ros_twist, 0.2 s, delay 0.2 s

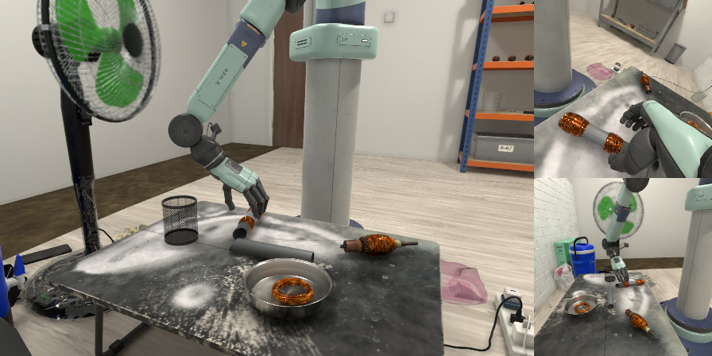R 216 -353 331, -22 14 -97, 54 84 0, 56, tips 15 12 124, 21 83 125, 4 83 125, -13 83 122, -27 85 109. Camera 989 -577 622, -91 33 -26, 34 94 1

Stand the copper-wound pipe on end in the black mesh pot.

twist: {linear: {x: -0.003, y: 0.004, z: -0.048}, angular: {x: 0.00, y: 0.00, z: 0.00}}
gripper: {position: 0.031}
thumb: {thumb_x: 0.001, thumb_y: 0.055, thumb_z: 0.000}
index: {index_x: 0.000, index_y: -0.051, index_z: 0.000}
middle: {middle_x: 0.000, middle_y: -0.048, middle_z: 0.000}
ring: {ring_x: 0.000, ring_y: -0.048, ring_z: 0.000}
little: {little_x: 0.000, little_y: -0.046, little_z: 0.000}
